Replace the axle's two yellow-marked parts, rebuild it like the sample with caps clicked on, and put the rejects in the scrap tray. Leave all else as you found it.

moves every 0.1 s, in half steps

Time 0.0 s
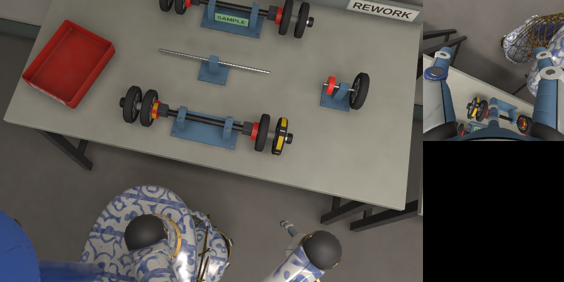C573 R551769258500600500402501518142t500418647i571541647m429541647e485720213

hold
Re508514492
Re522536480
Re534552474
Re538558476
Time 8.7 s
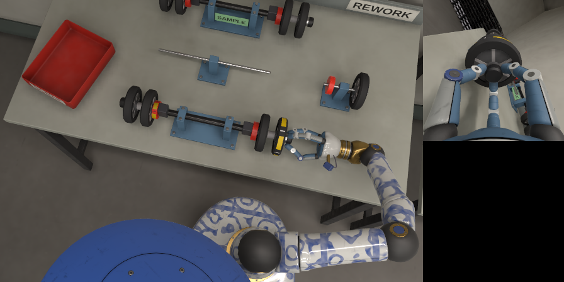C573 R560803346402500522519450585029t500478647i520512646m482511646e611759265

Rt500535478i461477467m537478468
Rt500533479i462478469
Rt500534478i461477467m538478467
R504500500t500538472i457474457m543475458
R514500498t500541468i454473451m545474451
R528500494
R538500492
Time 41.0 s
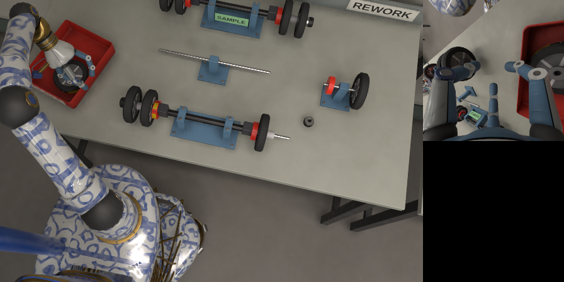C573 R397794392543583465472550582050t500465647i527516646m472516647e386718338

R514502486474480480500t500503500i499499500m502499500
R516502486474480480500t500507498i493496498m507496498
R514504486474480478500t500500502i507504503m493504503
R514504486474478478500t500500501
R514504486474478480500
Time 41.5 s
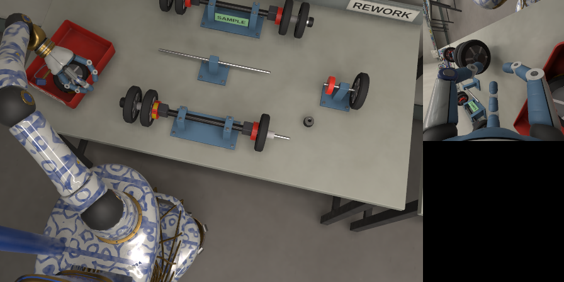C573 R402794388567561457470575559042t500470646i525514646m476514646e381726341

R516504484474480480500
R514506486476480480500
R514508484476478478500
R514508484474478478500
R514510486474480480500
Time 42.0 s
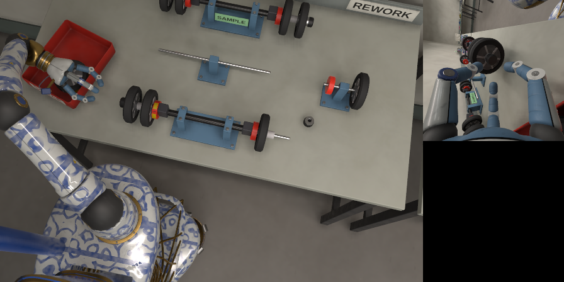C573 R406795384583538460476590536044t500470647i526515647m474515647e375731341

R514510486474480480500
R516510486474478480500
R514510486476478480500
R516512486476480480500
R520512486478482482500
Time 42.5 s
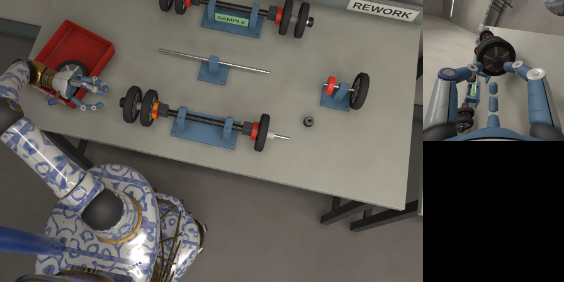C573 R411798381595513472489599510044t500470647i526515647m474515647e369736339

R522510488484486486500
R522506490490492492500e488506492
R514504494494496496500e492502494
hold
hold
hold
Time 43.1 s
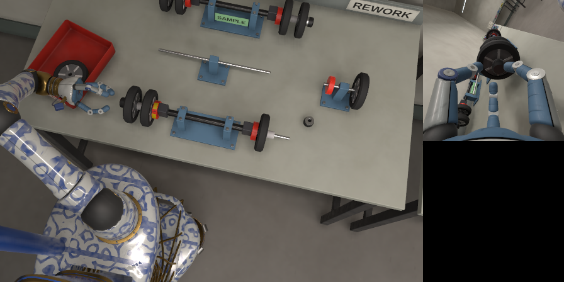C573 R415799379598503478497600500044t500470647i526515647m474515647e367738338

hold
R508512500
R516522502
R522522500502502502500
R528516498
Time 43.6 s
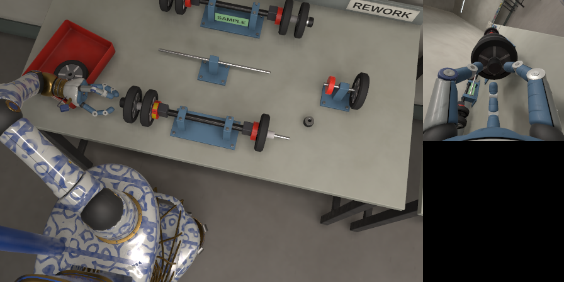C573 R418803379597504477496600501044t500470647i526515647m474515647e367739339

R532508494500500500500
R532502494t500503500i497498500m503499500
R528500492t500505500i495497500m504498500
R524500494500500500500t500505500m505497500
R514500496t500505500i495497500m504497500
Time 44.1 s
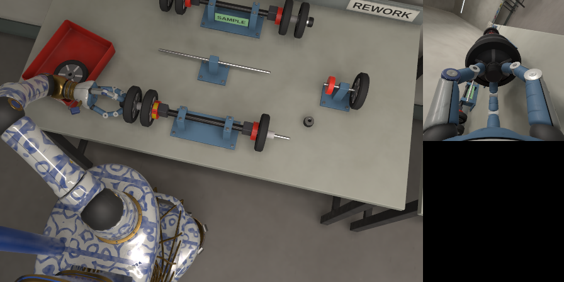C573 R426804377597504477497600501035t500475647i522512647m478513647e369738340

Rt500505500i495497500m504497500
Rt500505500i495497500m505497500
R500498500t500501499i498499499m501499499
Rt500517491i477487486m522487487
R502500500t500533479i460477466m539477467
Rt500541468i453472447m547473448
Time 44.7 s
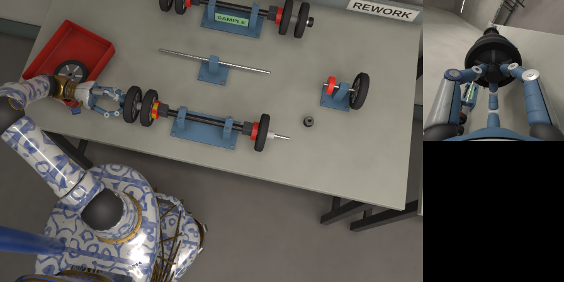C573 R426804377597504477496600501027t500479645i518511646m481511646e369738340

Rt500540469i454473448m546474449
Ri454473449m546474450
Rt500539471m546474451
R496500502
R484500504
R470500508
R462500508500500502500
R466498508500500504500
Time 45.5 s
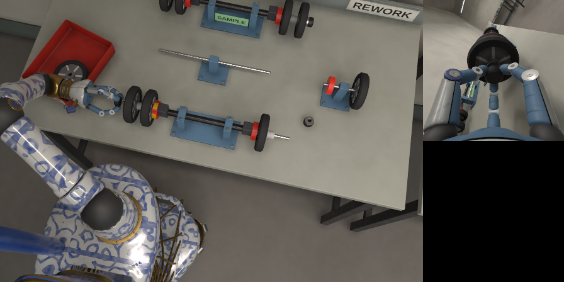C573 R421804378597504477496600501025t500480645i518511646m482511645e368739340

R472500510502500512500
R480502510506500520500
R488502512508500528500
R494504514508500534500
R498506516508500538500
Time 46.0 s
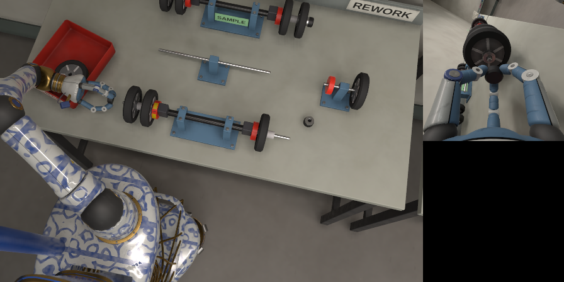C573 R416805382594525478475597506025t500480645i518511646m482511645e372732339

R500506516508500538500
R502504518510500538500
R502504518510500538500
R504504516510500538500
R502506516510500540500
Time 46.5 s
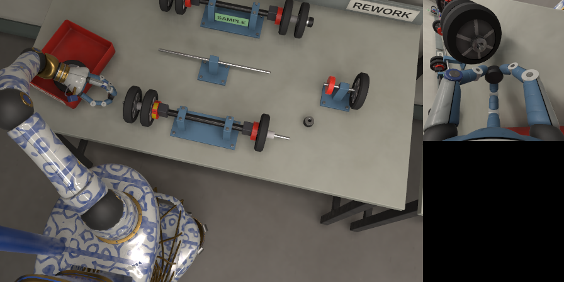C573 R416808386579558482444581513025t500480645i518510646m482511645e383719337

R502506516510500540500
R502504518508500538500
R502504518508500538500i453474449m545473451
R502504518510500538500
R504504516510500538500
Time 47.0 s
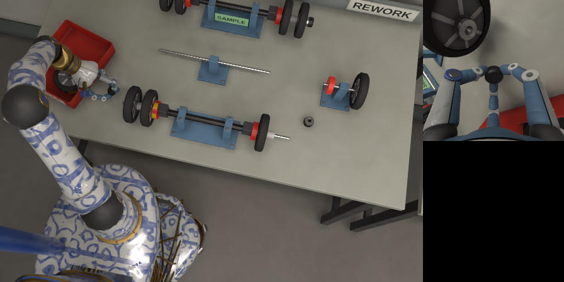C573 R416810391557581487421558518025t500480645i518511646m482511645e397710335

R502504516510500538500e544476486
R502504518510500538500e542480488
R502506518510500538500
R502506516508500538500t500534477i457474457m543475458
R500510514508500538500t500530482i461477465m539477466
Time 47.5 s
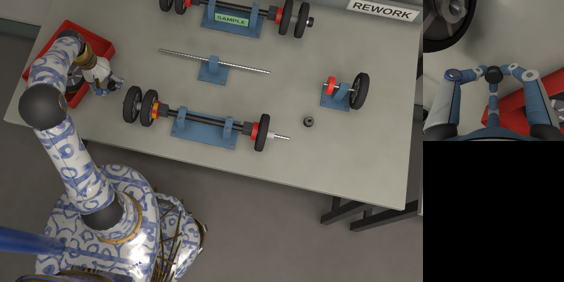C573 R415812396521598495405522522026t500480645i517511646m481510645e409704332

R500514512508500534500t500533478i458475459m542476460
R502518508508500528500t500537474i455474452m545474454
R502524504504500518500t500539472i454473448m546474450
R500526500502500508500
R500528500t500538472
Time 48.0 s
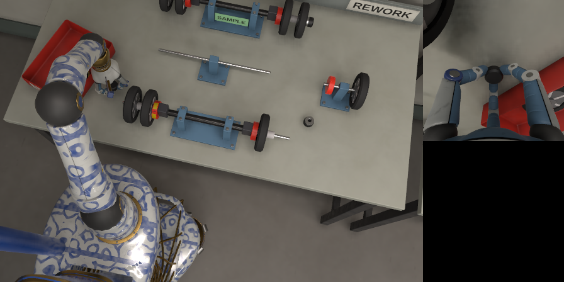C573 R414817398501600499403501523025t500480645i518511646m482511645e416704334

R500524500
R500514500
hold
hold
R500502500
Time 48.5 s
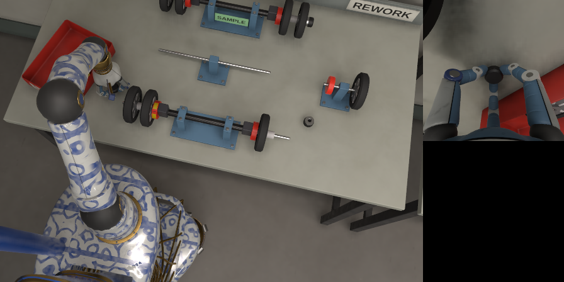C573 R414821398500600500403500523025t500480645i518511646m482511645e416705336

R500504500
hold
hold
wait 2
R500502498
hold
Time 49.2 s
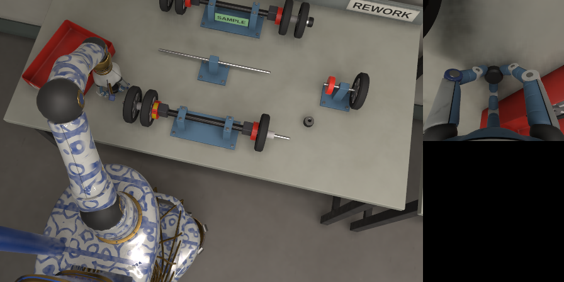C573 R414822398500600500403500523025t500480645i517511645m481510645e416706336

R500502500
hold
hold
R500506500
R500508500
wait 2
R500504500t500522489i471483481m530484481
R500500500t500501500i499500500m501500500
Rt500499500i501500500m500500501
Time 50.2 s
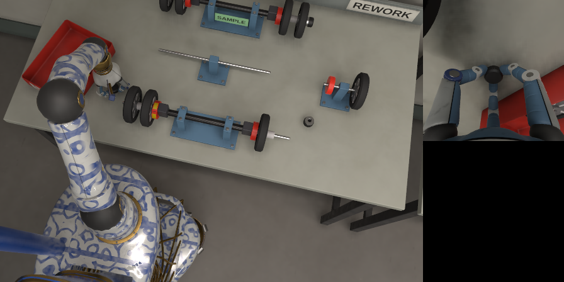C573 R414822398500600500403500523027t500479645i518511646m481510646e416706336

Rt500499500i501501500m499500500
Rt500499499m499501499
Rt500499499i501501499m498501499
Rt500498499i502502500m498502500
R502500500i502502500m498501500
hold
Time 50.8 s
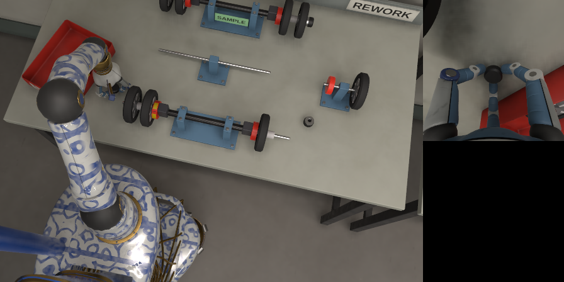C573 R414822398500600500403500523034t500475645i521513645m478512645e416706336

R500500500t500501500
R500496500
R500480500m500500501
R500464500t500496502i502500501m499501501
R500462498498500492500t500496502i503501501
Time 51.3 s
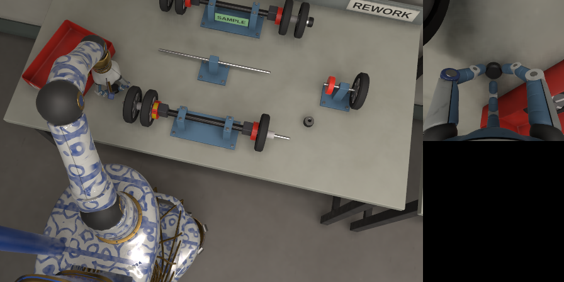C573 R414818398500600500403500523035t500475645i522513646m477513646e417704334

R500470494496500484500
R498478492494500474500m499501500
R502484488492500466500
R502490484490500462500
R502492482490500462500
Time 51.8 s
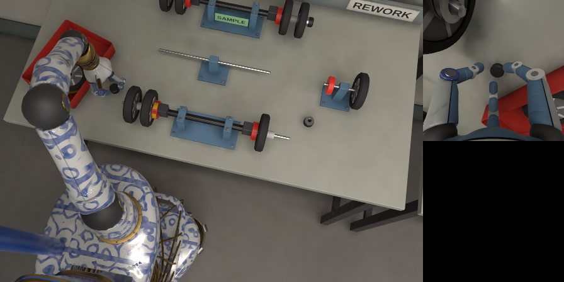C573 R415812396521598495405522522040t500472647i524514646m476514646e408704332

R502494484490500462500
R502496482490500460500
R500496482490500460500e442526508
R500494482490500462500
R500494482490500462500
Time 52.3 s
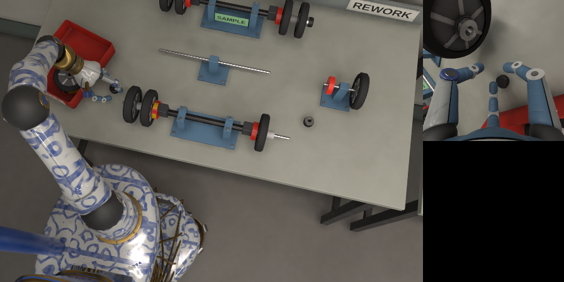C573 R417810390557581486421558518040t500472647i524514646m476514646e395710334

R500496482490500462500
R500496482492500462500
R500496482492500460500
R500494482490500460500
R502494482490500462500
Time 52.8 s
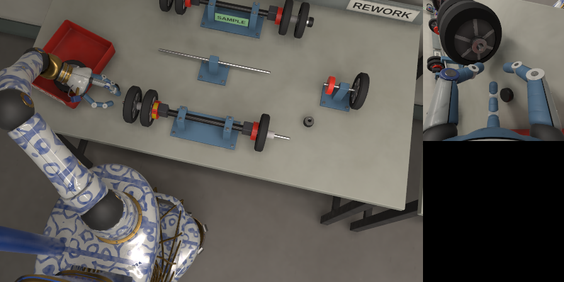C573 R418808385582554481447584513040t500472647i524514646m476514646e382720337

R502494482490500462500
R502494482490500462500
R502494482490500462500
R506494482492500462500
R510496486492500466500
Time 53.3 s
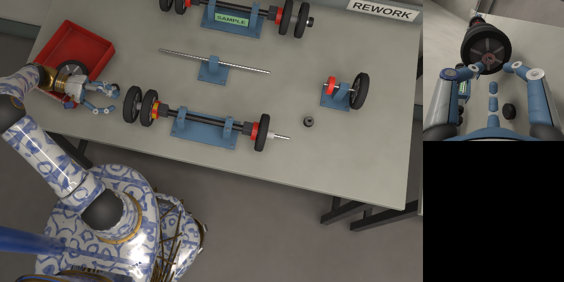C573 R419805381594525478476597506040t500472647i524514646m476514646e372733339

R516496488492500470500
R526498488494500480500
R534500488498500490500
R536500490500500496500e500500500
R532500492500500498500
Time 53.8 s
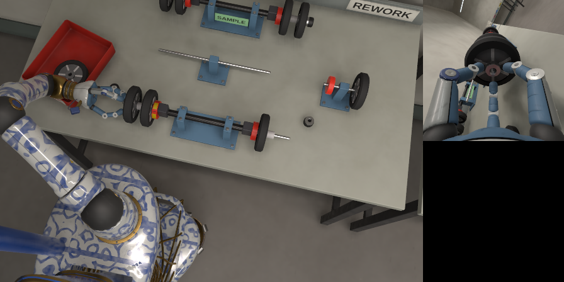C573 R426804377597504477496600501040t500472647i524514646m476514646e369738340

R518500494
R506500498
hold
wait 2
Rt500503500i498499500m502499500
Rt500505500i496498500m504498500
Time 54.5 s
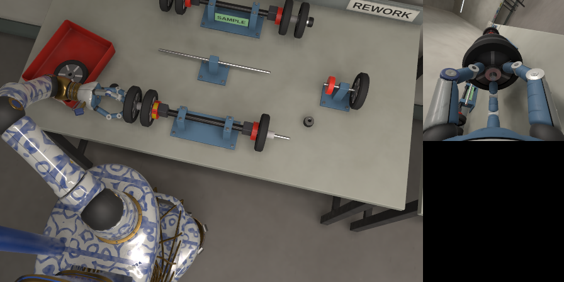C573 R429804377597504478496600501040t500472647i524514646m476514646e370737340

Rt500505500
Rt500505500i496497500m504498500
Rt500505500i496497500m504498500
Rt500505500i496497500m504498500
Rt500500499i496498500m504498500
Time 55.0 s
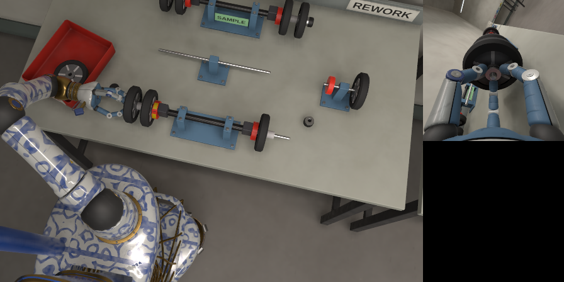C573 R428804377597504478496600501027t500479647i518511647m481511647e370737340

R502500502t500502499i499500500m501500500
Rt500505498i496498498m504497498
hold
R500500500
hold
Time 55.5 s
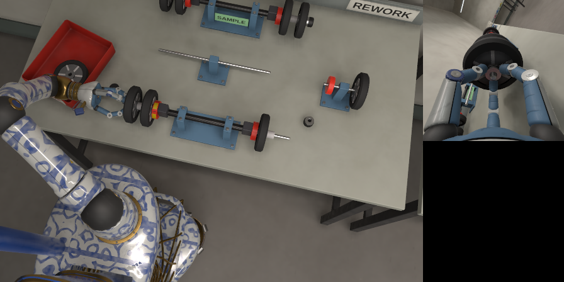C573 R429804377597504478496600501026t500479647i518510646m482510646e370737340

hold
R482500504
R464500508500500502500
R460498510502500508500
R470498510502500516500
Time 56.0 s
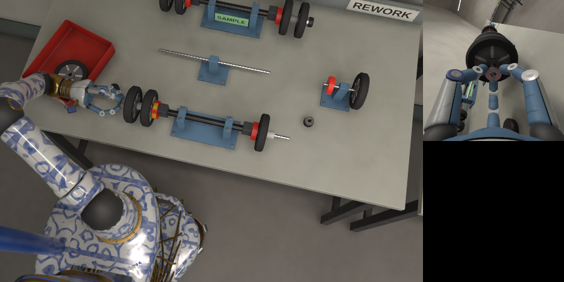C573 R422804378597508478492600502026t500479647i518511646m482510646e369738340

R480500512506500524500
R488500516508500532500i497496498
R494500516508500536500
R496500516508500538500
R496502518510500538500
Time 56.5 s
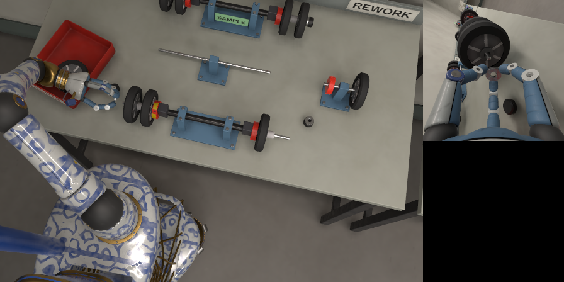C573 R419805383590539479462592509026t500479647i518510646m482511646e376726338

R500502518510502538500
R500500516508500538500
R500500518508500538500
R500500518510500538500
R500500518510500538500
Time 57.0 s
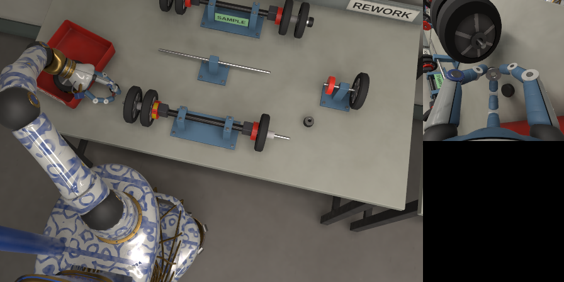C573 R418807388570569483433572515026t500479647i518510646m482511646e388715335

R498498516508500538500
R498498518508500540500
R498500518510500538500
R500500516510500538500
R498498518508500538500
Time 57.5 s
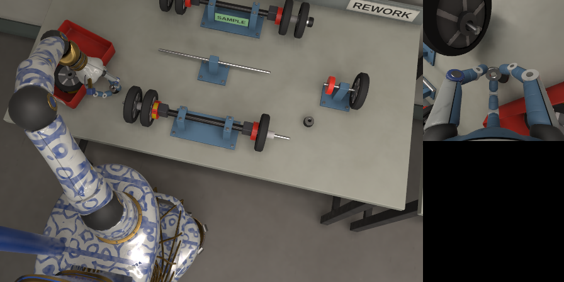C573 R417807392544589489413546520026t500479647i518510646m482511646e402706332

R498498518508500538500
R498500516510500538500
R498502514510500538500
R498506514508500538500i496498498
R498512514508500536500
